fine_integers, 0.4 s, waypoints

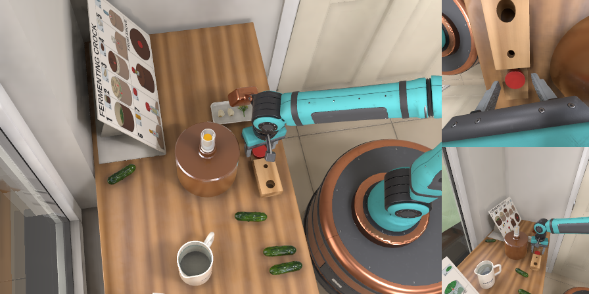R 549 -56 833, 0 0 -100, 94 34 0, 66. Camera 711 583 2224, -3 -42 -91, -100 0 4
54871,-5592,83307,17985,25751,-77,6581

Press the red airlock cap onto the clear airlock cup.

54838,-5548,81942,17981,25744,-74,6581
